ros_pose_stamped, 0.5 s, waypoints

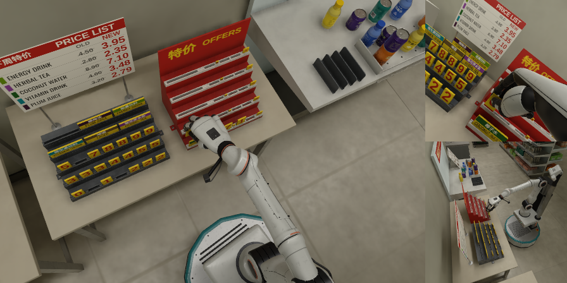R 593 -42 150, 40 1 -92, 92 1 40, 0, tips 26 76 170, 31 97 182, 4 92 183, -13 47 95, -28 47 89. Base. Camera 223 278 1353, 24 -28 -93, -58 -81 9
pose: {position: {x: 0.5926, y: -0.0415, z: 0.1497}, orientation: {x: 0.690, y: 0.695, z: 0.144, w: 0.141}}
gripper: {position: 0.0000}
thumb: {thumb_x: 0.0257, thumb_y: 0.0762, thumb_z: 0.1699}
index: {index_x: 0.0314, index_y: 0.0969, index_z: 0.1815}
middle: {middle_x: 0.0044, middle_y: 0.0915, middle_z: 0.1830}
ring: {ring_x: -0.0127, ring_y: 0.0468, ring_z: 0.0953}
little: {little_x: -0.0281, little_y: 0.0475, little_z: 0.0892}
base: {forward: 0.0000, left: 0.0000, turn_left: 0.000}

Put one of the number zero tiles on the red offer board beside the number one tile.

pose: {position: {x: 0.5587, y: -0.2330, z: 0.1552}, orientation: {x: 0.676, y: 0.708, z: 0.143, w: 0.143}}
thumb: {thumb_x: 0.0231, thumb_y: 0.0822, thumb_z: 0.1672}
index: {index_x: 0.0310, index_y: 0.0892, index_z: 0.1803}
middle: {middle_x: 0.0049, middle_y: 0.0847, middle_z: 0.1806}
ring: {ring_x: -0.0135, ring_y: 0.0464, ring_z: 0.0954}
little: {little_x: -0.0266, little_y: 0.0478, little_z: 0.0891}
base: {forward: -0.0001, left: -0.0001, turn_left: 0.000}
